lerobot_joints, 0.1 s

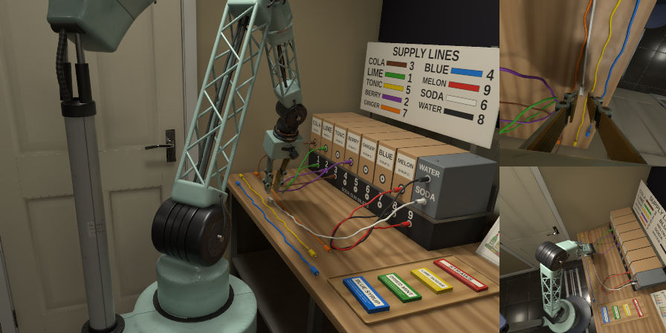R joints 46 24 125 41 23 -88, 547 -417 73, 33 3 -94, -7 100 0, 25. Torso joints 24. Base. Camera -791 156 638, 89 -32 -32, -33 -94 2
{"j1.pos": 46.5, "j2.pos": 24.5, "j3.pos": 125.1, "j4.pos": 41.3, "j5.pos": 23.2, "j6.pos": -87.9, "grip.pos": 14, "t1.pos": 24.0, "forward.pos": 0.0, "left.pos": 0.0, "turn_left.pos": 0.0}

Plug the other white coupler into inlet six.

{"j1.pos": 46.6, "j2.pos": 24.8, "j3.pos": 125.4, "j4.pos": 43.7, "j5.pos": 22.7, "j6.pos": -90.2, "grip.pos": 14, "t1.pos": 24.1, "forward.pos": 0.1, "left.pos": -0.1, "turn_left.pos": 0.0}
